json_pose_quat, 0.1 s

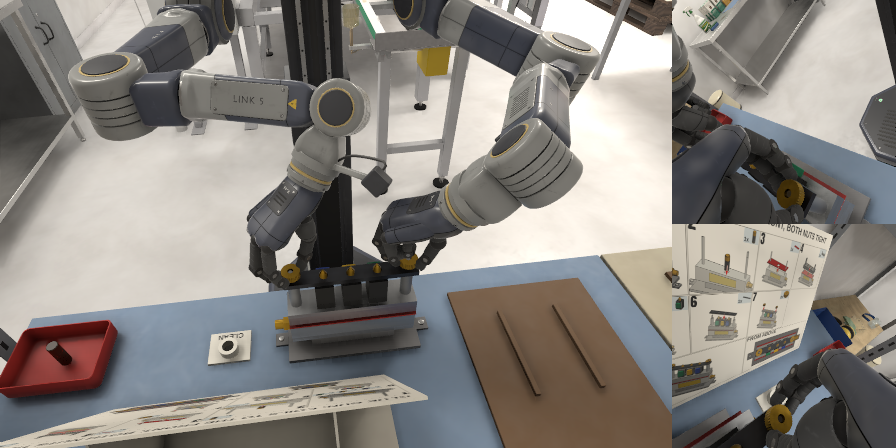R 532 -86 1031, 1 0 -100, 50 -87 0, 19, tips 13 29 124, 24 63 125, 6 63 125, -10 42 56, -22 41 51. L 533 85 1031, 0 -1 -100, 54 84 -1, 19, tips 15 -29 124, 24 -64 125, 6 -62 125, -10 -43 56, -22 -42 51. Base. Camera 920 -44 1483, -72 5 -69, 11 99 -4
{"right": {"position": [0.532, -0.086, 1.031], "rotation": [0.000, -0.966, -0.258, -0.003], "gripper": 0.019, "thumb": [0.013, 0.029, 0.124], "index": [0.024, 0.063, 0.125], "middle": [0.006, 0.063, 0.125], "ring": [-0.010, 0.042, 0.056], "little": [-0.022, 0.041, 0.051]}, "left": {"position": [0.533, 0.085, 1.031], "rotation": [0.001, 0.280, 0.960, -0.005], "gripper": 0.019, "thumb": [0.015, -0.029, 0.124], "index": [0.024, -0.064, 0.125], "middle": [0.006, -0.062, 0.125], "ring": [-0.010, -0.043, 0.056], "little": [-0.022, -0.042, 0.051]}, "base": [0.000, 0.000, 0.000]}

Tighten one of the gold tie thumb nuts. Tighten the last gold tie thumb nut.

{"right": {"position": [0.532, -0.087, 1.031], "rotation": [0.001, -0.963, -0.271, 0.002], "gripper": 0.022, "thumb": [0.014, 0.027, 0.124], "index": [0.024, 0.066, 0.125], "middle": [0.006, 0.065, 0.125], "ring": [-0.011, 0.043, 0.056], "little": [-0.021, 0.041, 0.051]}, "left": {"position": [0.533, 0.085, 1.030], "rotation": [0.002, 0.268, 0.963, 0.000], "gripper": 0.021, "thumb": [0.015, -0.028, 0.124], "index": [0.024, -0.067, 0.125], "middle": [0.006, -0.064, 0.125], "ring": [-0.011, -0.043, 0.056]}}
